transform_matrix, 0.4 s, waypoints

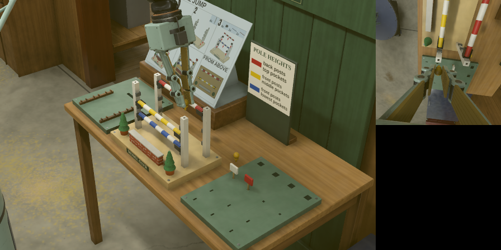R 738 17 1069, -1 -34 -94, 100 -1 -1, 18. Camera -106 -1128 1938, 50 66 -56, 80 -60 -1
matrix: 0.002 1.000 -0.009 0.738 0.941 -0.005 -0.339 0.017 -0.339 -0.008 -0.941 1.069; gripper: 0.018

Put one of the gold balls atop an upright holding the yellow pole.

matrix: 0.005 1.000 -0.029 0.736 0.943 -0.014 -0.333 0.020 -0.333 -0.025 -0.942 1.055; gripper: 0.000
